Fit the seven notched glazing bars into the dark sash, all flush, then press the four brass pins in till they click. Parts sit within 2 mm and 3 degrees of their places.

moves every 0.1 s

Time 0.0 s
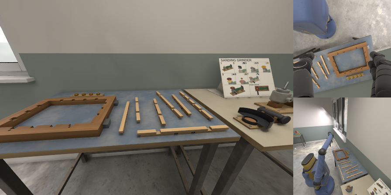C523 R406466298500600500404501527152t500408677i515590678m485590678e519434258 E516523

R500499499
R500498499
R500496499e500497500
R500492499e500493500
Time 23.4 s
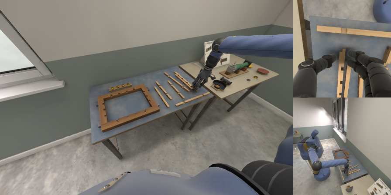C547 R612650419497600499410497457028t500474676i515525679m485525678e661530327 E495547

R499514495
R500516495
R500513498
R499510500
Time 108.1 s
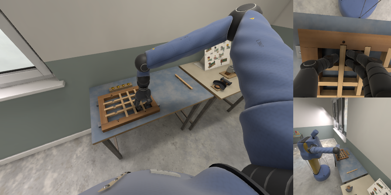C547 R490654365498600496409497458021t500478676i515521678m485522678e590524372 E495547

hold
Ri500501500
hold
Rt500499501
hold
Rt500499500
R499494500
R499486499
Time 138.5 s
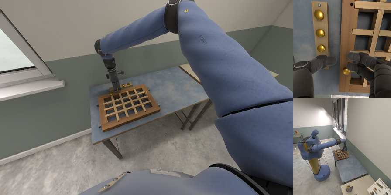C547 R433647410500600499540500408025t500475660i515523660m485523660e527517372 E495547

R529499542501499500500t500501499
R530499542
R528500540
R526502537e503505502
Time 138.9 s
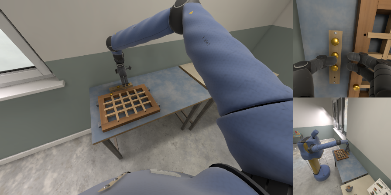C547 R446648428500600500540500409025t500476659i515522660m485523660e533518374 E495547

R521505530e499507502
R513505519
R508505511
hold
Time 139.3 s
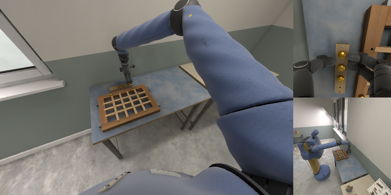C547 R451650436500600500540500409025t500476659i515522660m485523660e534520374 E495547

hold
R499499499
hold
R499501499
R499506499500499499500
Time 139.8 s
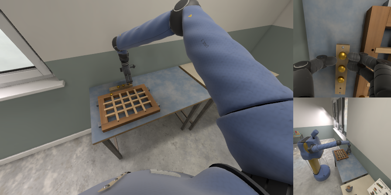C547 R451650436500600500540500409025t500476659i515523660m485523660e534521374 E495547

R498512500499499498500
R498515500
R499513500
R500511499
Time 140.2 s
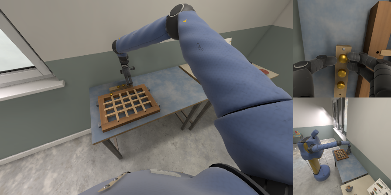C547 R451656436501600499541498409025t500476659i515523660m485523660e531525375 E495547

R500509499
R499505499
hold
hold
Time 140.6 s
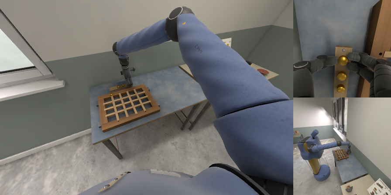C547 R451659436501600499541499409024t500476658i515522660m485523660e531526375 E495547

Rt500504500i500496500m500496500
hold
Ri500496501m500496501
Rt500503501i500496501m500496501
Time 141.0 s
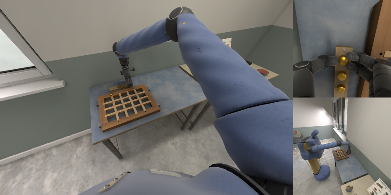C547 R451658436501600499541499409018t500479658i515519660m485520660e531526375 E495547

Rt500498501i500496501m500501501
Rt500498500i500495500
Rt500501499i500499499m500499499
Rt500503498i500499499m500498499
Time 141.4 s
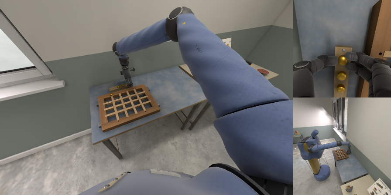C547 R451659436501600499541499409017t500478658i515517660m485519659e531526375 E495547

Rt500504498i500499499m500497499
hold
Rt500503500i500498500
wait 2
R500498499
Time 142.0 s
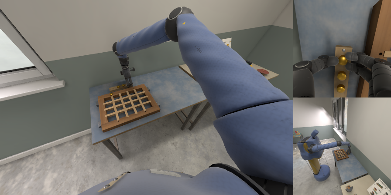C547 R451659436501600499541499409016t500480658i515517660m485519659e531526375 E495547

R500496499
R499492499
R499488498t500503499i500497499m500496499
R500485498
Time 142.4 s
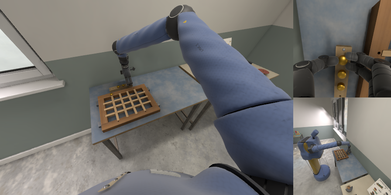C547 R451656436501600499541499409016t500480658i515517660m485519660e531525375 E495547

R501483497
R507481490i500497498
R515481481
R522486473
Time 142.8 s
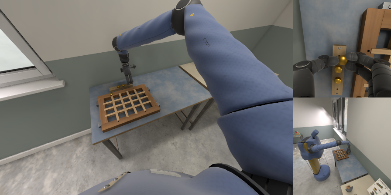C547 R453650434501600500541499409016t500480658i515517660m485519660e538519374 E495547

R525494469
R523499471e530494500
R519502476e524495499
R512503483
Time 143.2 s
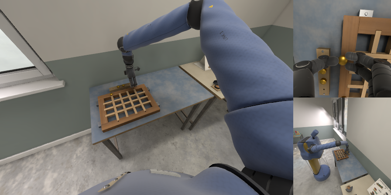C547 R464648421501600500541500409016t500480658i515517660m485519660e551514374 E495547

R507503489
R503501495
R501500498
hold
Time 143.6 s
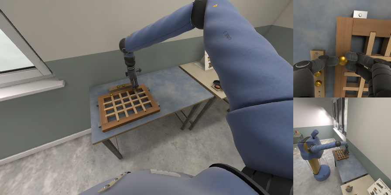C547 R466649419501600499541499409016t500480658i515517660m485519660e554514374 E495547

hold
R499501498
R500504497
R500506497
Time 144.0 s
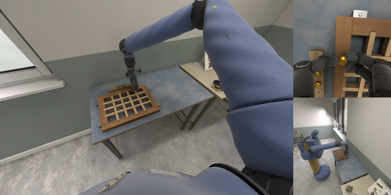C547 R466650419501600499541499409016t500480658i515517660m485519660e553515374 E495547

R500505498
R499504499
R499503500
R499502499t500502499i500498499
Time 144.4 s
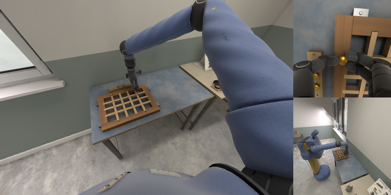C547 R466653418501600499541499409015t500480658i515517660m485519660e553516375 E495547

Ri500497499m500496498
hold
hold
Rt500505498i500495498m500494497
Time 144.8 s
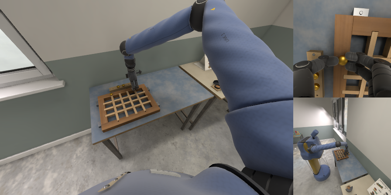C547 R466653418501600499541499409015t500480658i515517660m485519660e553516375 E495547

Rt500508497i500493497m500492496
R499501500m500491496
R499503500i500492497
R499504500t500507497
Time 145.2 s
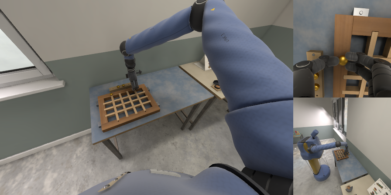C547 R466653418501600499541499409014t500481658i515517660m485519660e553517375 E495547

R499504500i500492496m500490495
hold
hold
R499500500t500503499i500496498m500495498
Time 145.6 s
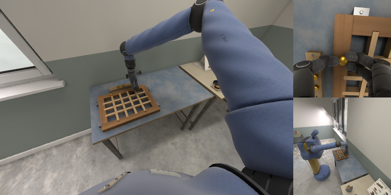C547 R466654418501600499541498409014t500481657i515517660m485519660e553517375 E495547

R499499500t500501500i500499500m500499500
Rt500498500i500501500m500501500
R499498499t500497500i500503500m500503500
R499494499t500496500i500504500m500504500
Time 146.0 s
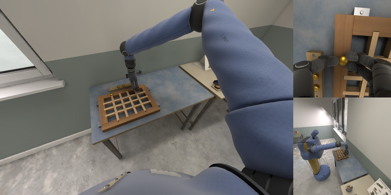C547 R466653418501600499541499409019t500479658i515519660m485521660e553517375 E495547

R499490498
R500489496i500503500m500501500
R502491492i500502500
R504494488t500499501
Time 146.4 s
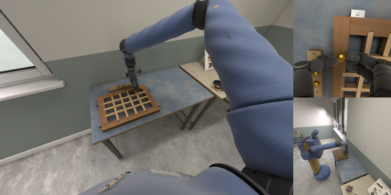C547 R467650416501600499541499409024t500477658i515522660m485523660e555514374 E495547

R505498486
R503502490
R500505495
R499506498
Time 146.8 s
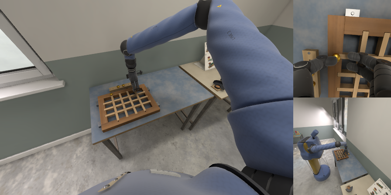C547 R468651414501600500541499409024t500476658i515523660m485523660e557514374 E495547

R499507499t500499501
R500509499
R500509498t500499502
R500509497t500499503
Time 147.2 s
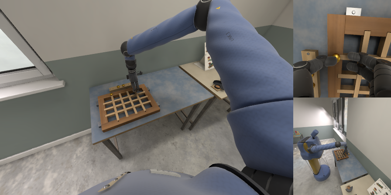C547 R468653414501600500541500409025t500475657i515523660m485523660e557516375 E495547

R500508498
R500506497
R500506497t500499504
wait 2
R500499497
